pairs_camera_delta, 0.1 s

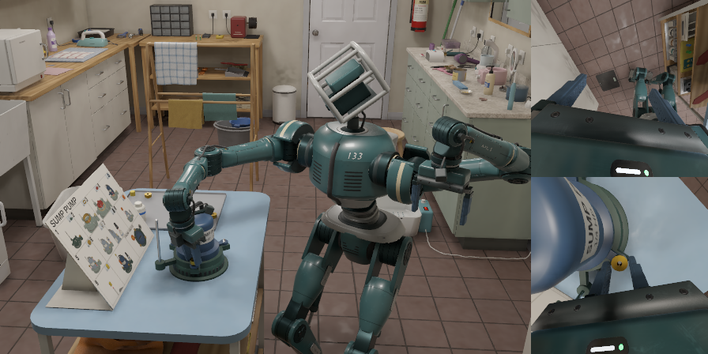R -211 237 1613, 14 84 52, 73 27 -63, 32. L 423 88 1354, 0 92 39, -80 -23 55, 110. Base. Camera 924, 0 -92 -39

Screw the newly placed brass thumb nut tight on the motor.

R: position x=+2 y=+0 z=-1 rotation rx=-0.1 ry=-22.2 rz=-9.3 grip=+10 | L: position x=+1 y=+0 z=+0 | base forward=+0 left=+0 turn_left=+0.0
